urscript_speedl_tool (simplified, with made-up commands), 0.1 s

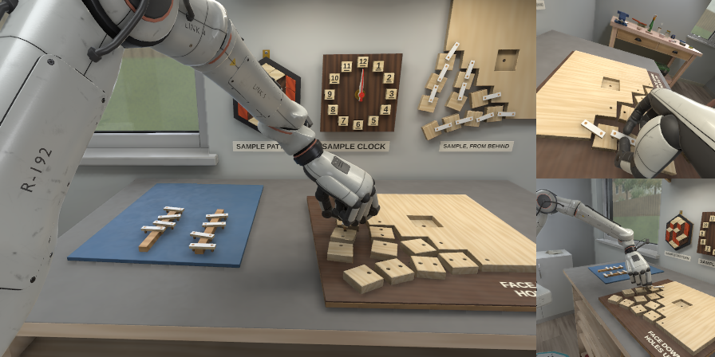R 180 345 696, 8 96 25, 92 2 -39, 0, tips 25 51 155, 26 80 157, 9 64 89, -14 60 80, -31 60 73. Base. Camera 389, 0 32 95, 100 1 0

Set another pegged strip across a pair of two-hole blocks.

speedl(in_tool([-0.003, 0.000, 0.018, 0.00, 0.00, 0.00]), a=5)
rq_move(255)
set_thumb([0.000, 0.000, 0.000])
set_index([0.000, 0.000, 0.000])
set_middle([0.000, 0.000, 0.000])
set_ring([0.000, 0.000, 0.000])
set_little([0.000, 0.000, 0.000])
set_base([0.000, 0.000, 0.00])
